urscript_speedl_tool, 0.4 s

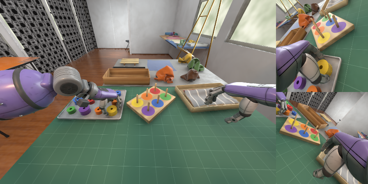R 274 238 214, -7 98 16, -36 -18 92, 60, tips 15 9 125, 21 84 125, 4 84 125, -13 85 122. L -123 335 301, 0 100 0, -72 0 -70, 41, tips 16 -18 124, 24 -72 126, 6 -74 125, -10 -40 59. Base. Head 0 37. Camera 361, 0 60 80, 100 0 0

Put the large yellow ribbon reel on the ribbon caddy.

speedl(in_tool([0.000, 0.000, 0.000, 0.00, 0.00, 0.00]), a=5) # right
rq_move(96) # right
set_thumb([0.000, 0.000, 0.000]) # right
set_index([0.000, 0.000, 0.000]) # right
set_middle([0.000, 0.000, 0.000]) # right
set_ring([0.000, 0.000, 0.000]) # right
speedl(in_tool([0.002, -0.002, -0.088, 0.00, 0.00, 0.02]), a=5) # left
rq_move(186) # left
set_thumb([0.001, -0.002, 0.001]) # left
set_index([0.000, 0.000, 0.000]) # left
set_middle([0.000, 0.000, 0.000]) # left
set_ring([0.000, -0.005, -0.008]) # left
set_base([0.000, 0.000, 0.000])
set_head([0.00, 0.00])
